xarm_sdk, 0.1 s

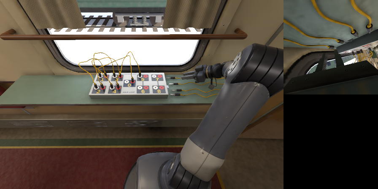R 567 -113 52, 44 69 -57, -84 54 0, 26. Base. Head 0 50. Camera 18 153 521, 65 0 -76, 0 -100 0
arm.set_servo_cartesian([566.8, -112.7, 52.3, -179.7, 55.2, -122.1])
arm.set_gripper_position(198)
base.move(0.0, 0.0, 0.0)
head.move(0.0, 49.6)

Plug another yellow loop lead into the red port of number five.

arm.set_servo_cartesian([568.5, -110.5, 51.8, -179.6, 55.2, -121.2])
base.move(0.0, 0.2, 0.0)
